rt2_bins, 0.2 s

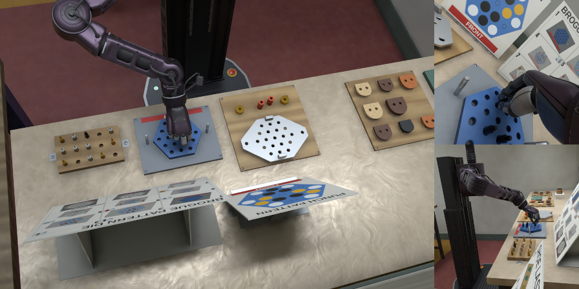R 479 -213 851, 9 0 -100, 100 -3 9, 1, tips 13 33 104, 20 46 106, 5 46 105, -9 36 47, -18 35 43. Base. Camera 964 -362 1908, -38 20 -90, 29 95 9

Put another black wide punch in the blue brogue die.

0 128 128 124 128 128 128 255 128 128 128 128 128 128 128 128 128 128 128 128 128 128 128 128 128 128
